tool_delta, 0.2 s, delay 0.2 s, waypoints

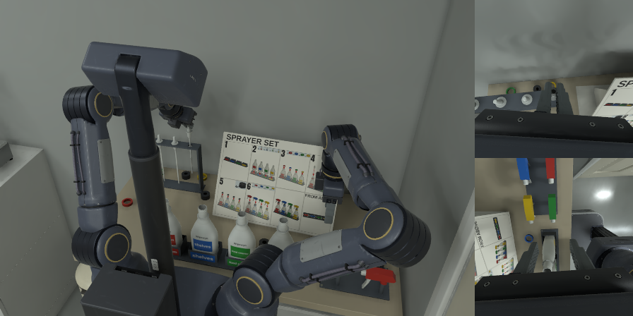R 236 754 843, 0 100 0, -20 0 -98, 52. L -175 755 1300, 26 77 59, 91 0 -41, 8. Base. Camera 1891, 0 57 82, 100 1 0

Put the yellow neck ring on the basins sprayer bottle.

R500500500500500502500 L558500432500500500492 B500500500
